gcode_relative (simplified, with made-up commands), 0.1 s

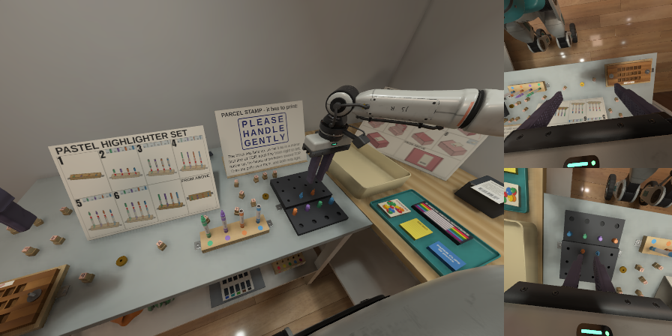R 460 -362 902, -1 1 -100, 2 100 1, 26. L 380 315 1093, 0 0 -100, 0 100 0, 128. Base. Head -19 42. Camera 149 -27 1312, 70 -24 -67, -33 -95 0

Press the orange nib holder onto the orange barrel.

T1 G91 G1 X0.5 Y-4.5 Z-17.8
